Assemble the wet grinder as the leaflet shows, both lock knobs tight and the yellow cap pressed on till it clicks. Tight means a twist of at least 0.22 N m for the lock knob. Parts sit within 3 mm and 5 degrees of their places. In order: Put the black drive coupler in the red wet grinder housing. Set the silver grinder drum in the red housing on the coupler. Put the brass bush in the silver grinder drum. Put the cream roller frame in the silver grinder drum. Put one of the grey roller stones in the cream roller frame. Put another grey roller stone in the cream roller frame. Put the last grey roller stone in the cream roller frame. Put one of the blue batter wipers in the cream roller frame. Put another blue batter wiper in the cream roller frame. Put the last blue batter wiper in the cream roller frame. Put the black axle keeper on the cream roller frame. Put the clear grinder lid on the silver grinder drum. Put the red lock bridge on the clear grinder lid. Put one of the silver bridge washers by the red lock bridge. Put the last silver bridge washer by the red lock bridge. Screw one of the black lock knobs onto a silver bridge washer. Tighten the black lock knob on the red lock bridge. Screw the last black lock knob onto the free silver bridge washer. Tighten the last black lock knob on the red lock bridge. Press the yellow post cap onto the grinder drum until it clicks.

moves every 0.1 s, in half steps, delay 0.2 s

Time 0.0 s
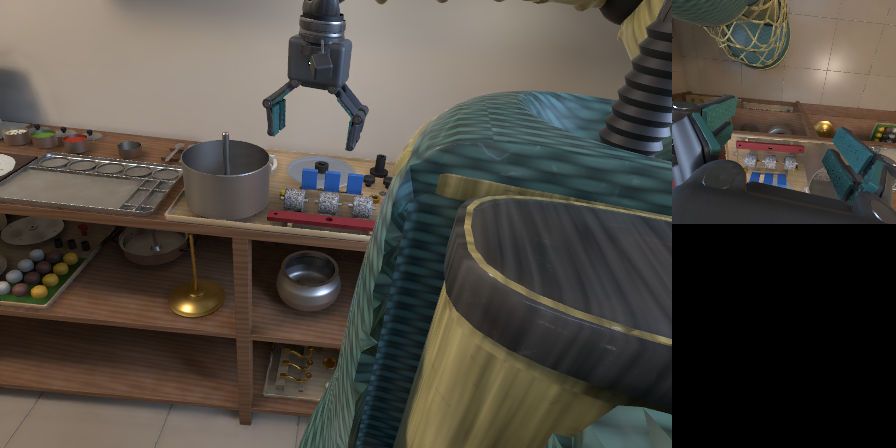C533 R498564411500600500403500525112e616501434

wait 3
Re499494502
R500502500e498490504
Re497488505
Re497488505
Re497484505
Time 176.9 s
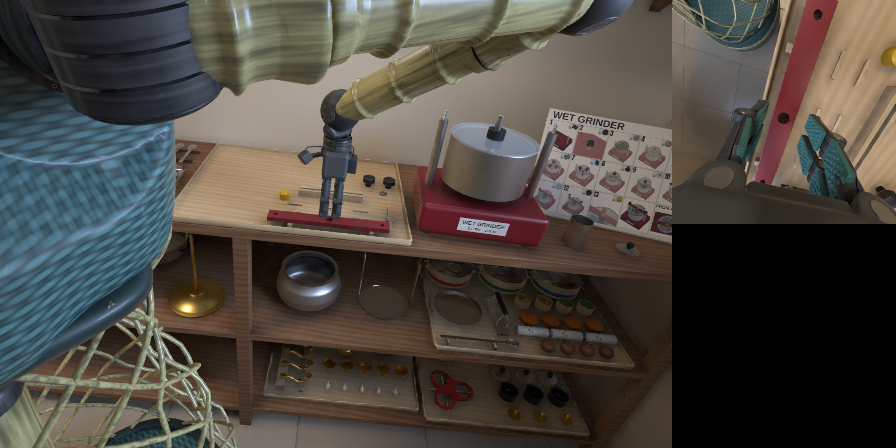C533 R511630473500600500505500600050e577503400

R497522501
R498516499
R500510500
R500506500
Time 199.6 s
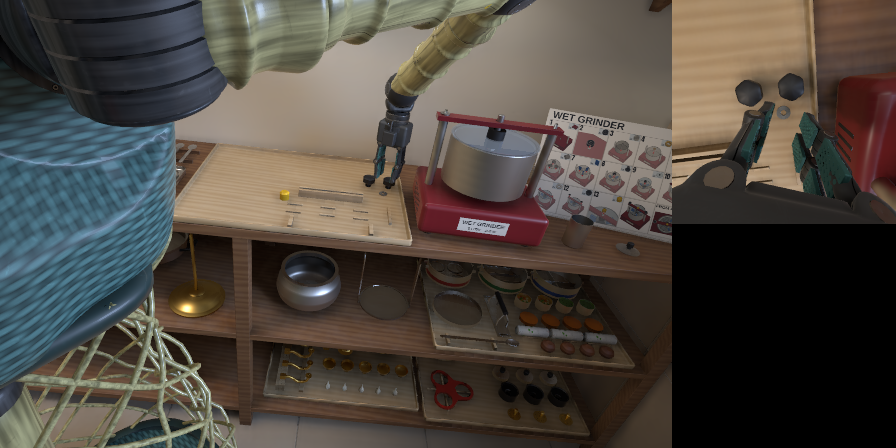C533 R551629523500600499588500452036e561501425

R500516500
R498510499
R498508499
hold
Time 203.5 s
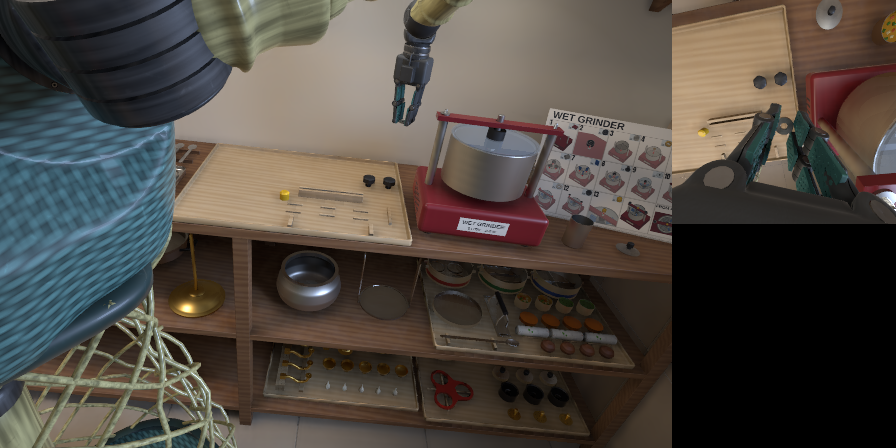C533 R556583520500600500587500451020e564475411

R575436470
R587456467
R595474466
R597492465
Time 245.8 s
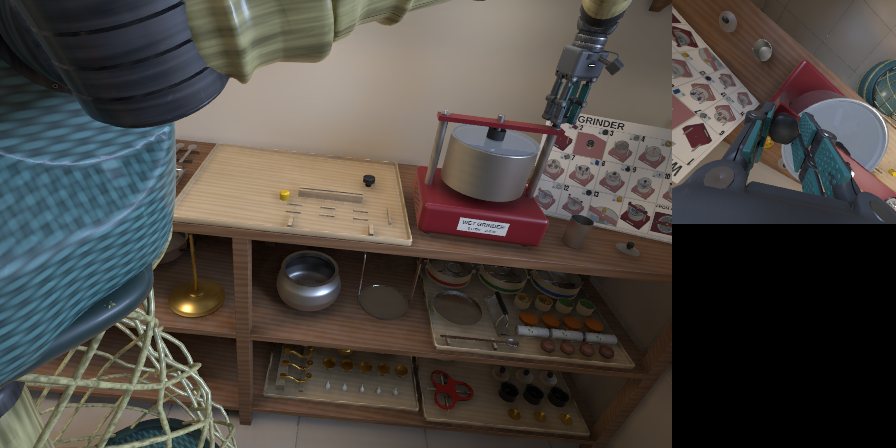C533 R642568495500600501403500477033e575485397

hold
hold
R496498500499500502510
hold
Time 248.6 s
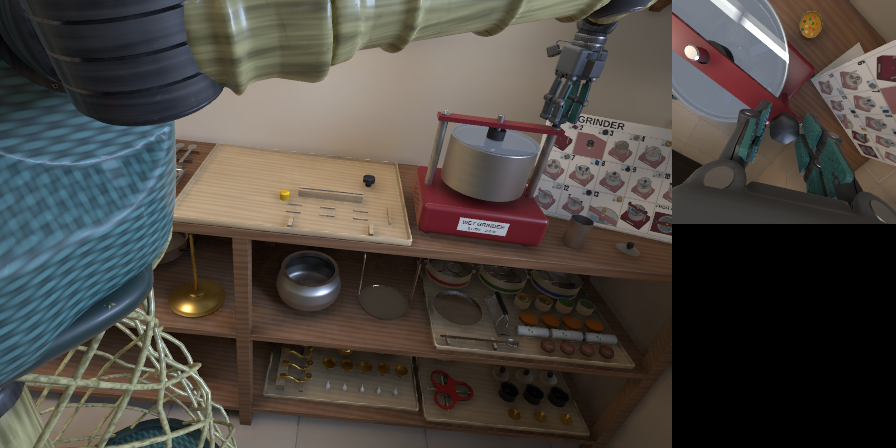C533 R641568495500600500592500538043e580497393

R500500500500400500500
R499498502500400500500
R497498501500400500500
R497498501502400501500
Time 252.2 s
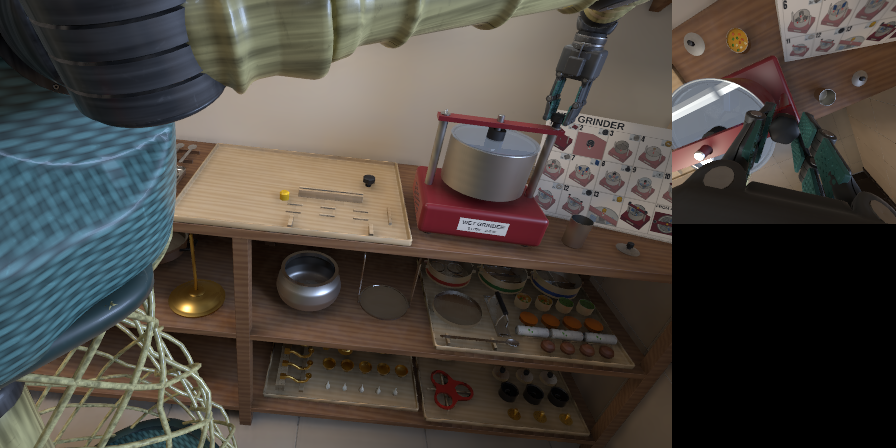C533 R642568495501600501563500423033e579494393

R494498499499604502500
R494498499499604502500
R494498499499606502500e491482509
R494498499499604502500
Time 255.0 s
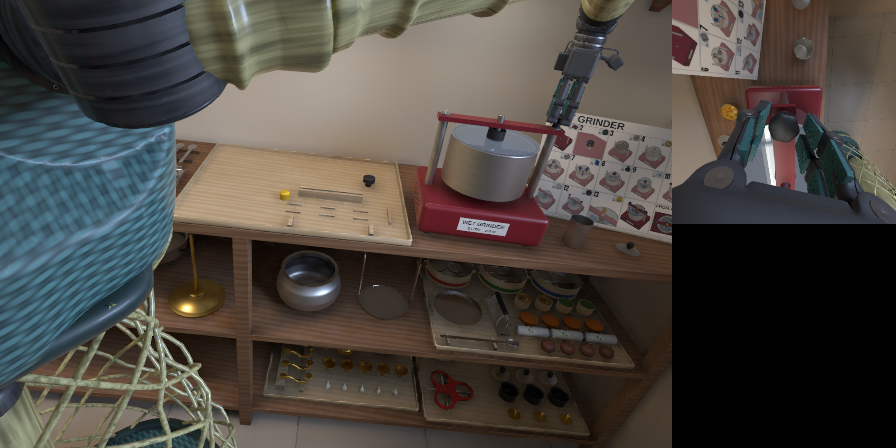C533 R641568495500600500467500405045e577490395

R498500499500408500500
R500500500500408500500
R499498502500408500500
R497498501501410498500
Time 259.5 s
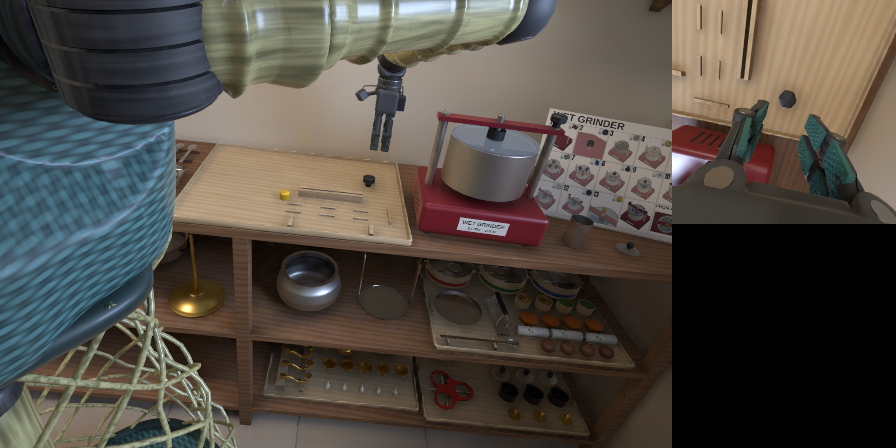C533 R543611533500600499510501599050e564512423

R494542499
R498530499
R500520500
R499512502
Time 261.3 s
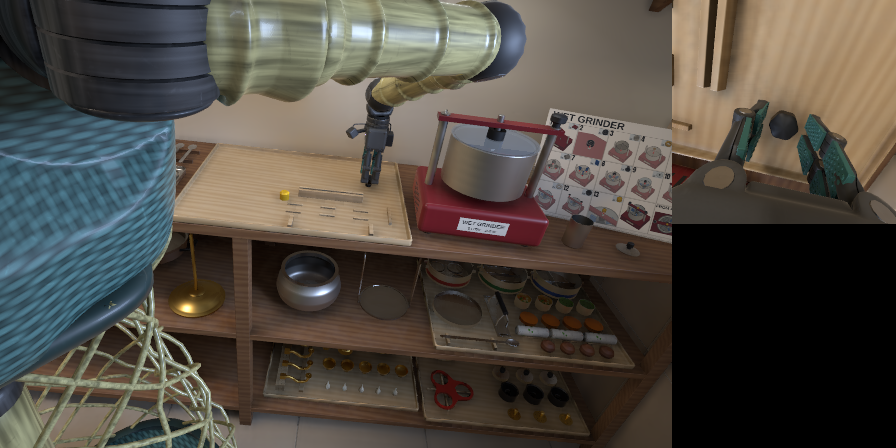C533 R541636534500600500506500600050e561526427

R498508499
hold
hold
R500498500500500500460
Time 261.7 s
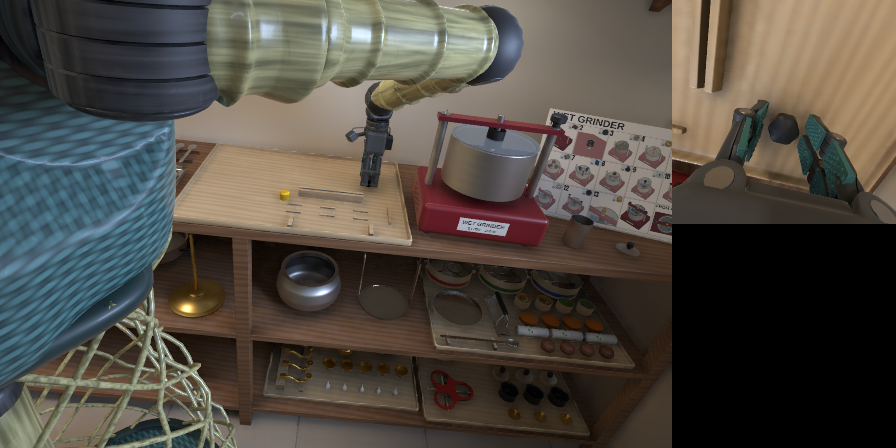C533 R541638534500600500505500600050e561527428

R500498500500500500460
R500500500500500500460
R500500500500500500464
hold
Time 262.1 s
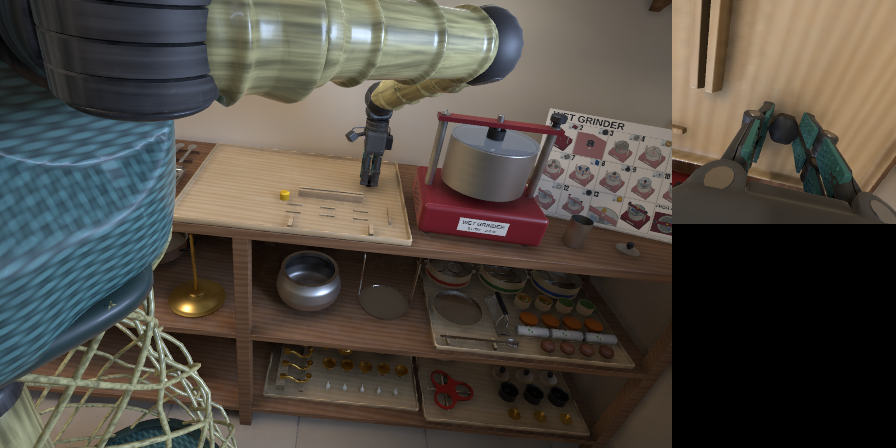C533 R541638534500600500505500600034e561527428

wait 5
R500502500
hold
hold
R502486501
R502464501
R503434499500498500500
R505412494500496500500
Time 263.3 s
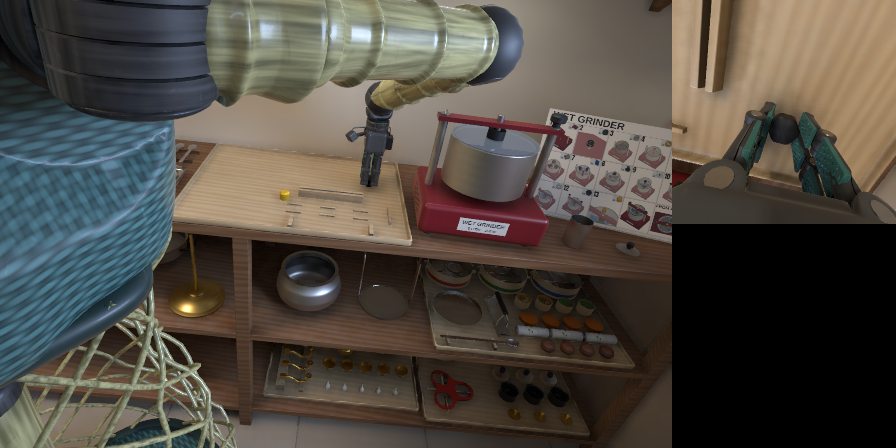C533 R541637534500600500505500600033e561527427

R512396488500492500500
R519394485499490502500
R525394481497486501500
R532398476497484501500
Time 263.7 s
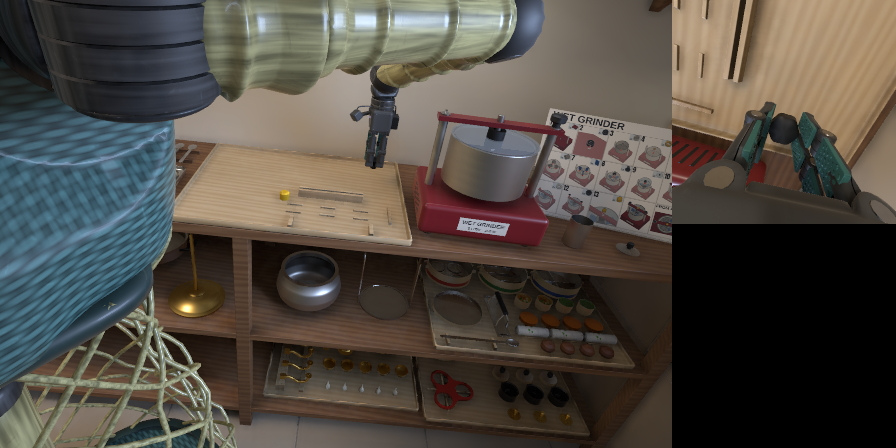C533 R542619532501600501502499600033e564516423

R535400470497480501500
R541402467500476500500
R545406462500474500500
R548408461497474501500
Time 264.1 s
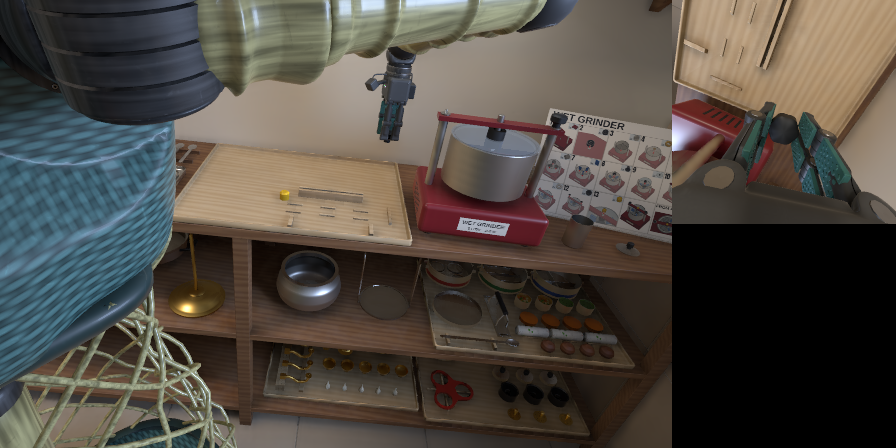C533 R549597527500600500490500600033e570504414

R551410460497472501500
R554412462498470499500
R561424461500470500500
R568438462500472500500
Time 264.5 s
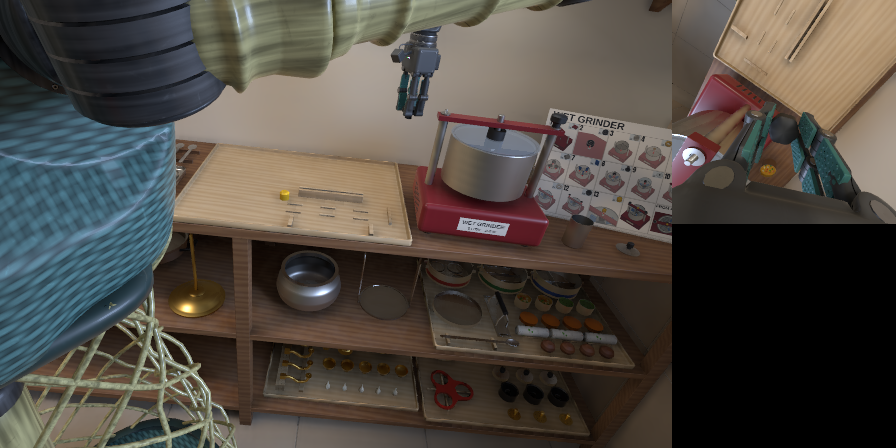C533 R559577519500600500470500596033e575494402

R567458468498476499500
R561474476498480499500
R545488484498486499500
R532492489500490500500
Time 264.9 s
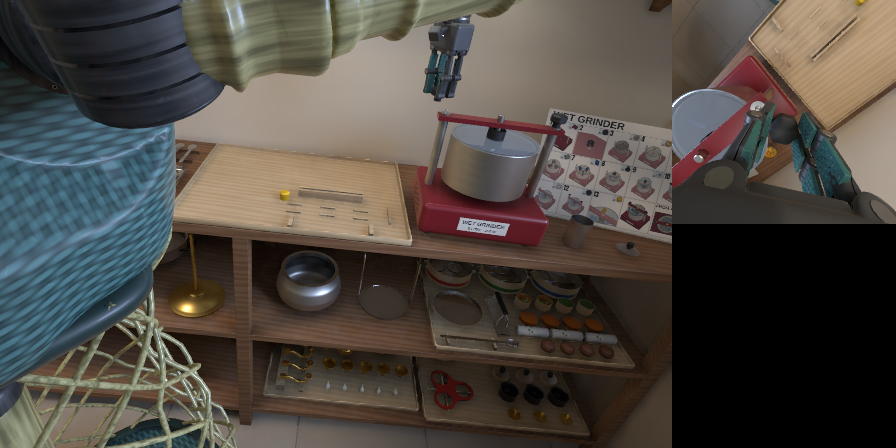C533 R573563511500600501451499587033e579489391

R521496493500494500500
R516498494
R511500496498498499500
R504500500
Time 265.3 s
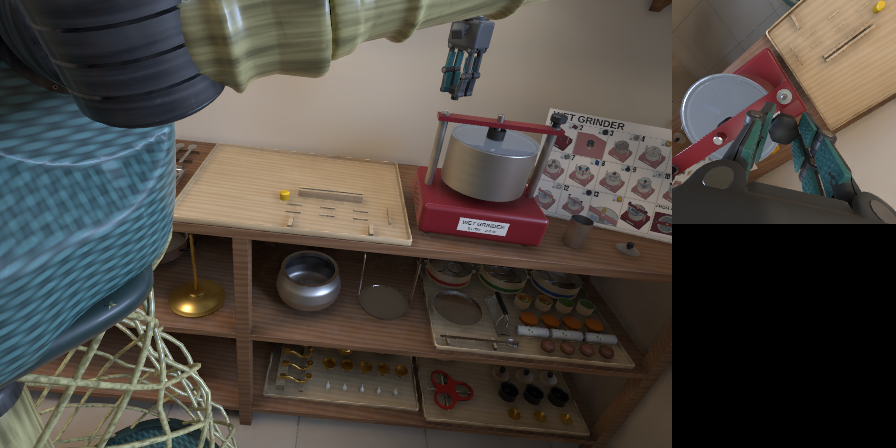C533 R581561508500600500444500583033e580490388

R502500501500498500500
hold
R498498499
hold
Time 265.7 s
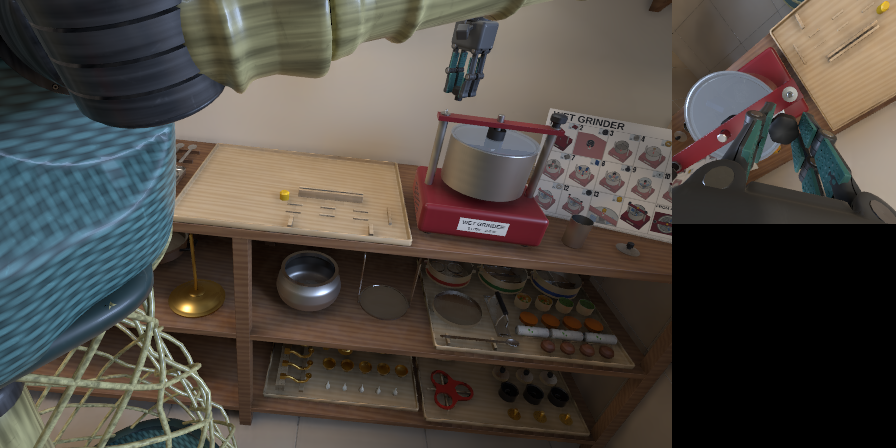C533 R583561507500600500443500582033e580490388

hold
hold
hold
R490500493
R478500485
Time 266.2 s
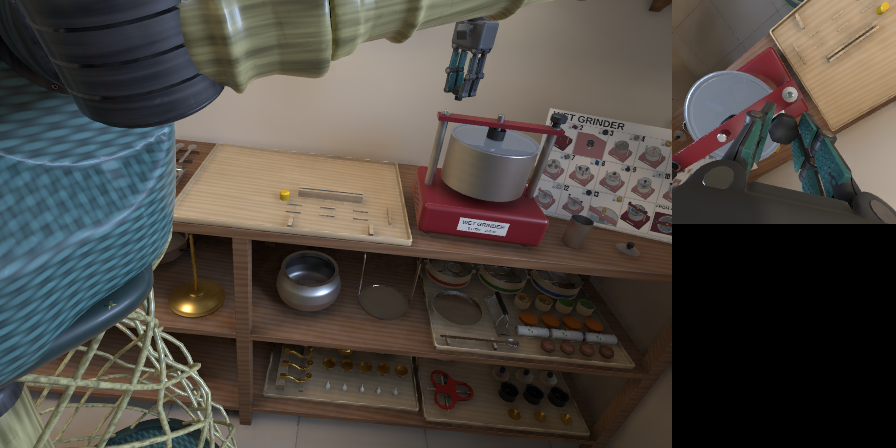C533 R583561507500600500443500582033e580490388

R470500479
R468502478
R477510484500500500500
R486520493
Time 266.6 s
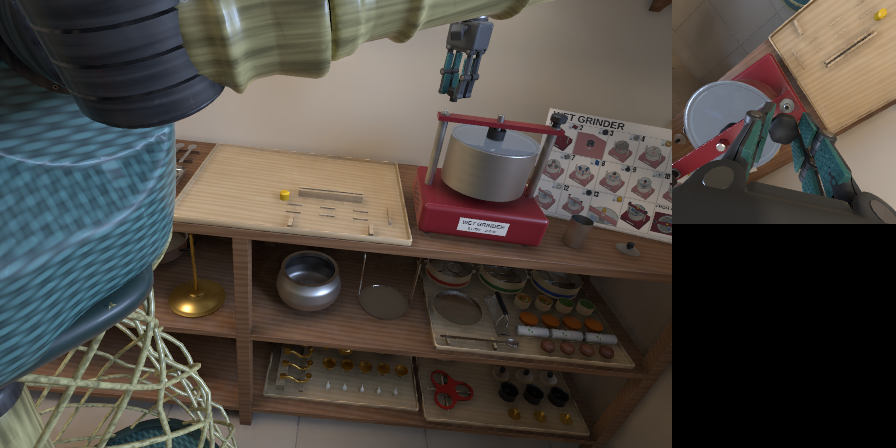C533 R578561504500600500443500582033e581489385

R495522497
R498516499
R498510499
R497508501
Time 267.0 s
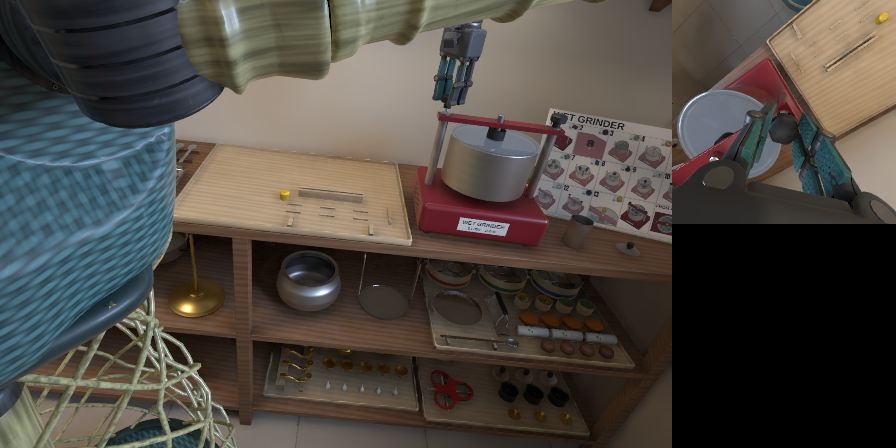C533 R576565502500600500443500582033e582490384

R497508501
hold
hold
R497504501500524500500
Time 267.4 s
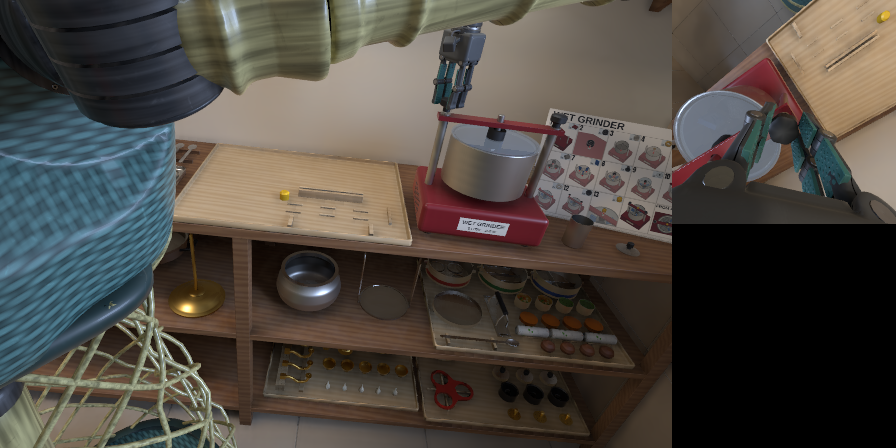C533 R576567502500600500443500582033e582491384

R497504501500550500500
R497504501500574500500
R498504499500592500500
R498504499500602500500
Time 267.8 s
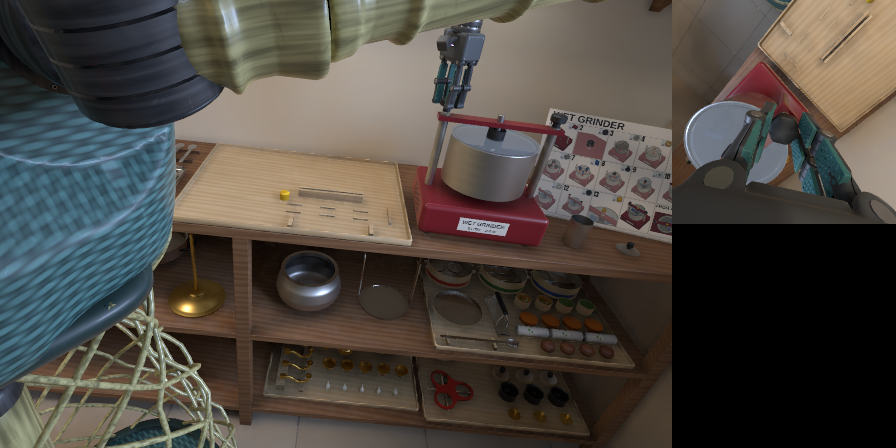C533 R576567502500600500465500594033e582490384

R498504499500604500500
R498504499500606500500
R498504499500606500500e496488503
R499504497500606500500
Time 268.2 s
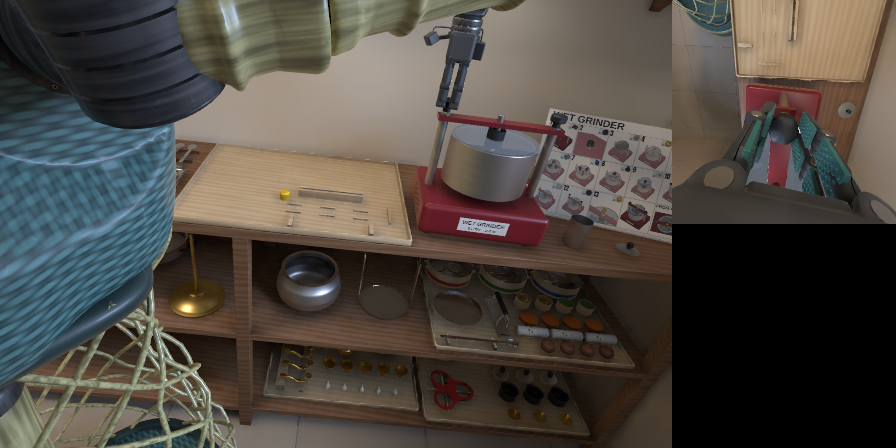C533 R576567502500600500538500592033e580486384

R499504497500608500500
R497504496500608500500
R497504496498606499500
R497504496498606499500
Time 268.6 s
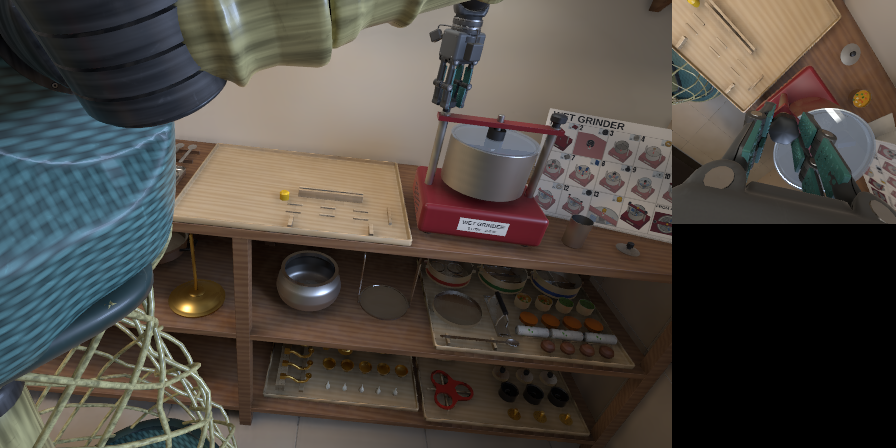C533 R576567503500600501593500537033e579483385

R497504496498606499500
R497504496498606499500
R495504497498606499500
R495504497498606499500
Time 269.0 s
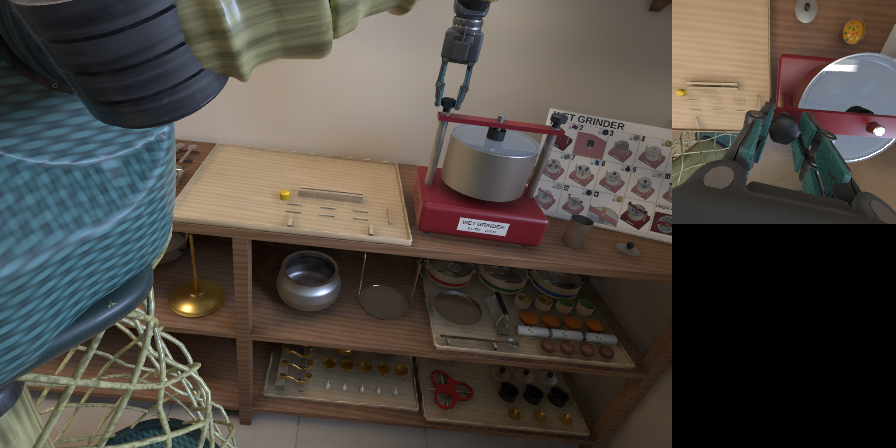C533 R576567503500600501591500459033e577478386

R495504497500606500500
R495504497499606502500
R495504497499606502500
R495504497499606502500
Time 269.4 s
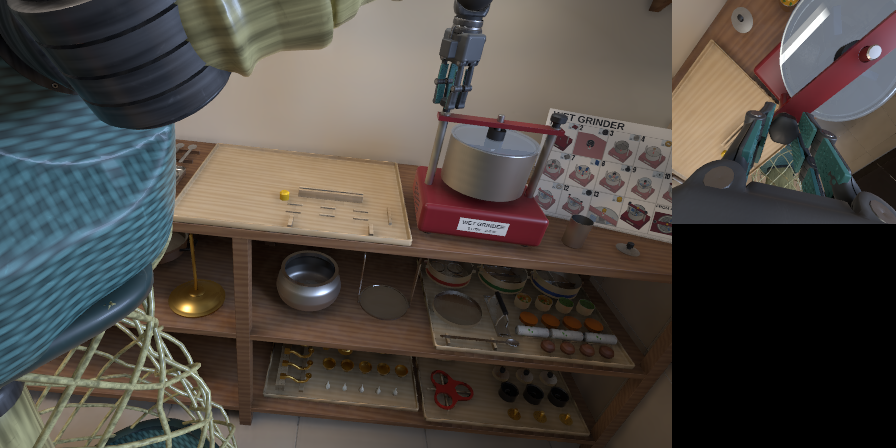C533 R576567502501600501535501406033e574472388

R495504497498606499500
R494504499498596499500
R494504499499580502500
R494504499499564502500
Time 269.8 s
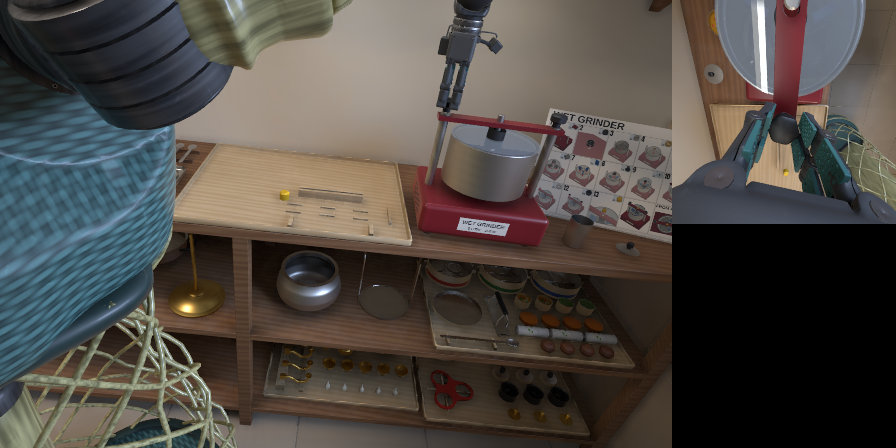C533 R576567502501600501459501409033e570465391

R494504499500548500500
R494504499500528500500
hold
hold
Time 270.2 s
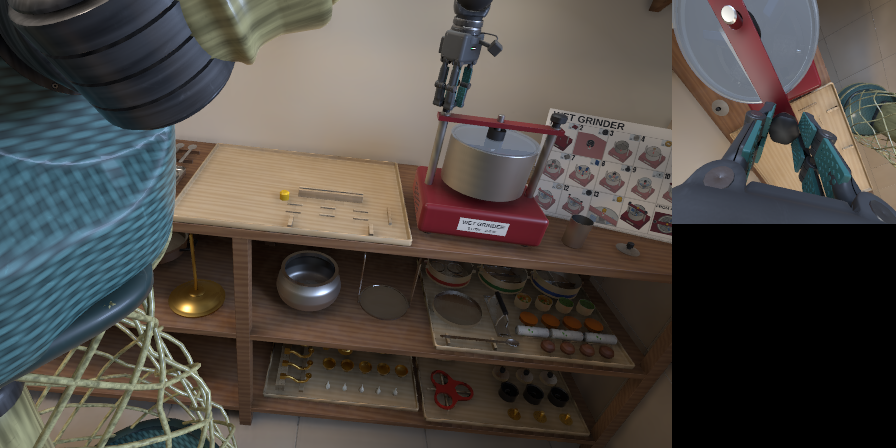C533 R576567502501600501424501434033e567461393

R496504500499500502510
hold
hold
hold
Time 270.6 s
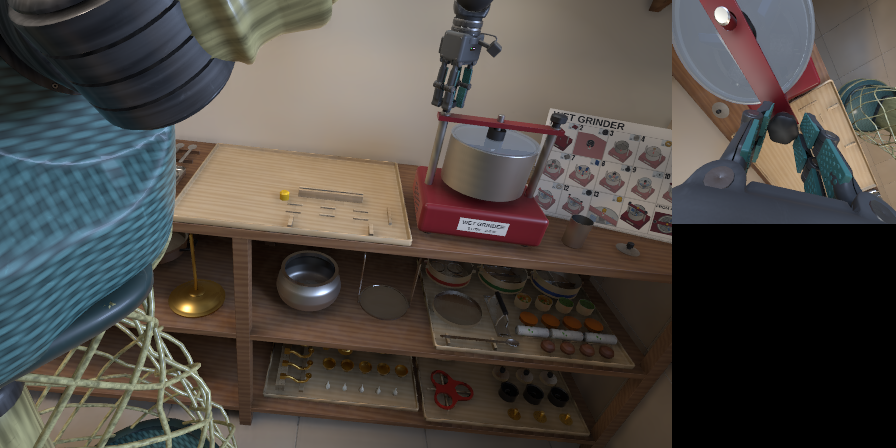C533 R576568502500600500423500436043e567461393

R501498498500498500500e504506495
R501498498500480500500
R501500498500456500500
R498500499500428500500
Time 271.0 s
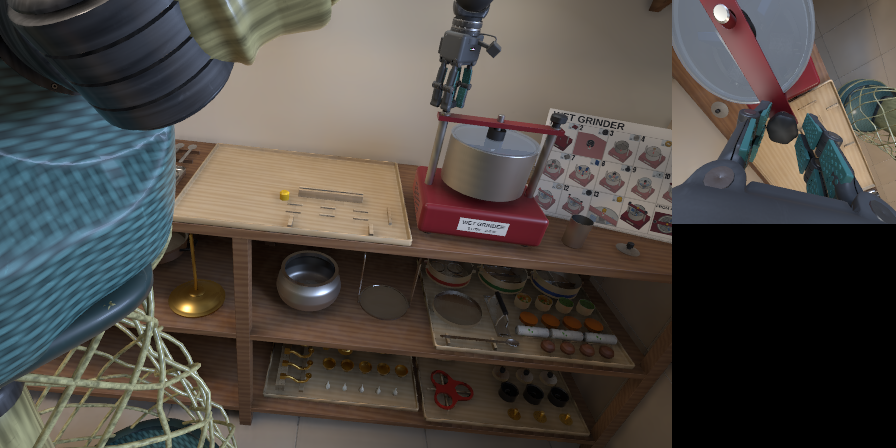C533 R576568502500600500425500434043e567461393

R497500501500406500500
R497500501500396500500
R499500502500396500500
R499500502500396500500
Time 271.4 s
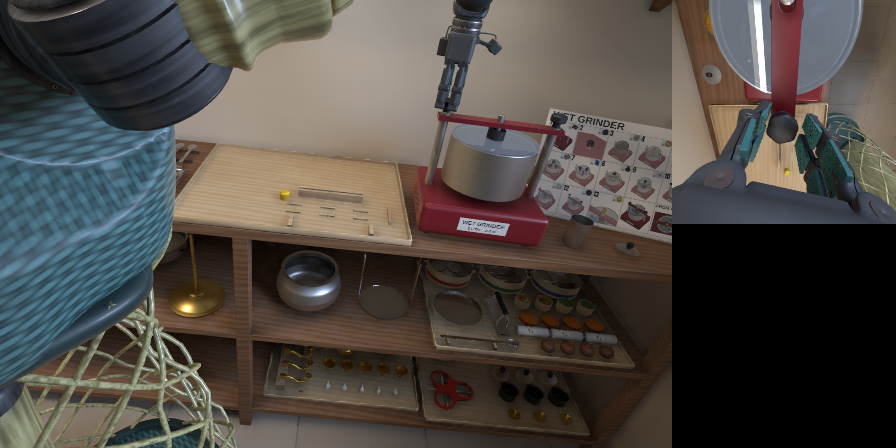C533 R575567502500600500474500403043e571466390

R499500502500394500500
R497500501500394500500
R498500499500396500500
R500498500502396501500
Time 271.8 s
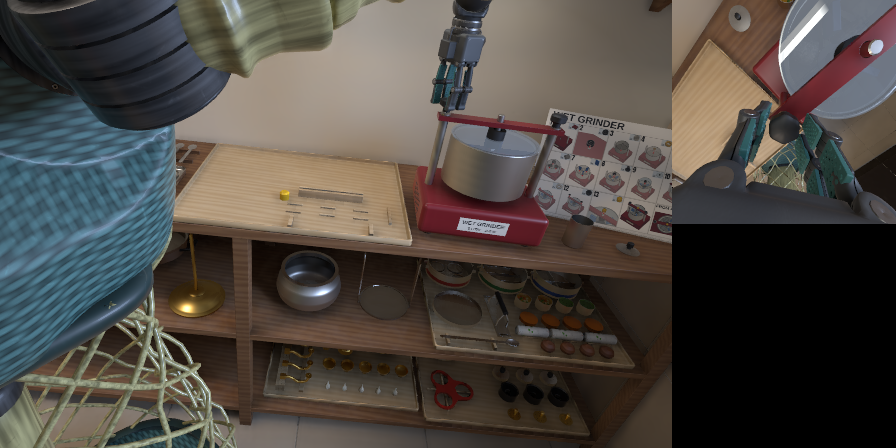C533 R576568502500600500551500414043e574472388

R500500500500396500500
R500500500500396500500
R497500501500396500500
R497500501500394500500
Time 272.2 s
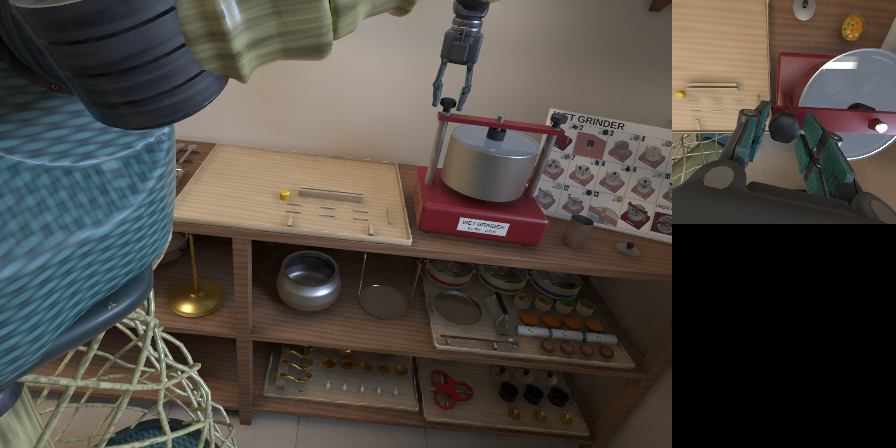C533 R576567502501600500597499476043e577478386

R497498501500394500500e512530495
R500500500500396500500e514540494
R500500500500396500500
R500500500500396500500
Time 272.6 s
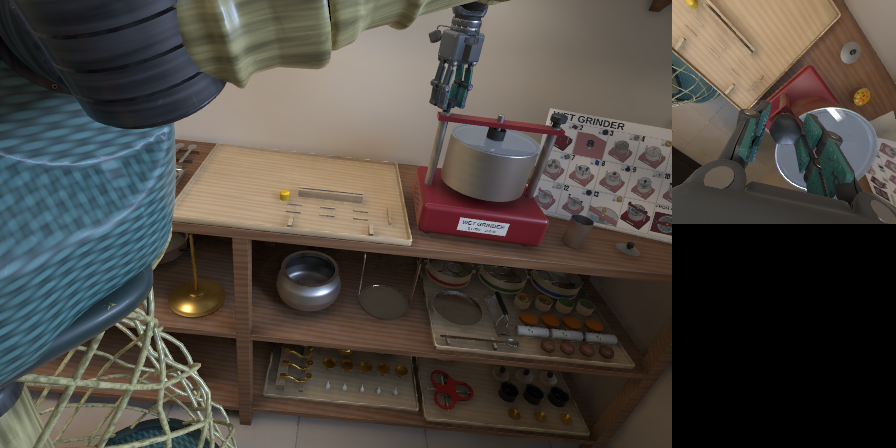C533 R575567502500600500585499553043e579483385

R497498501498398499500
R497500501498400499500
R497500501500400500500
R500500500500400500500
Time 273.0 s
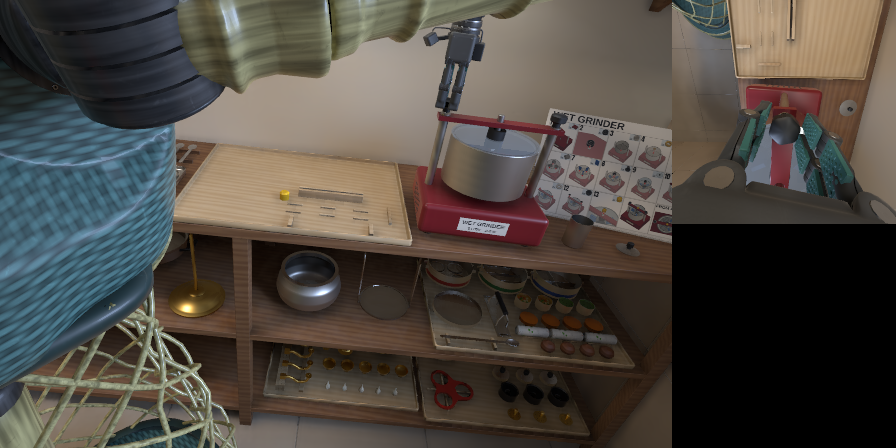C533 R575567502501600500523500597043e581489384

R501500498500400500500
R500500500500400500500
R497500501500406500500e504518500
R497500501498416499500
